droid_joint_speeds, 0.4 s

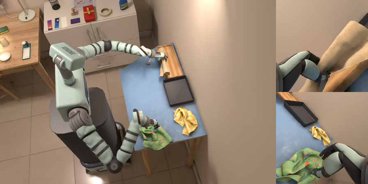R joints 34 61 -20 125 91 -115 88, 435 -268 151, -17 1 -99, 99 -1 -17, 40, tips 13 13 105, 18 66 105, 3 66 106. L joints 47 47 -40 82 39 -54 60, 659 267 88, 33 -1 -94, -94 3 -33, 10, tips 12 -25 105, 18 -48 106, 3 -47 106. Torso joints 284. Base. Camera 356 -901 1616, 3 53 -85, 98 -20 -9

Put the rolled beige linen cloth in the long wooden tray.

[0.00, 0.00, 0.00, 0.00, 0.00, 0.00, 0.00, 0.50, 0.000, 0.000, 0.000, 0.000, 0.000, 0.000, 0.000, 0.000, 0.000, 0.18, -0.15, -0.06, -0.68, -0.12, 0.60, -0.36, 1.00, 0.000, 0.000, 0.000, 0.000, 0.000, 0.000, 0.000, 0.000, 0.000, 0.000, 0.000, 0.000, 0.000]
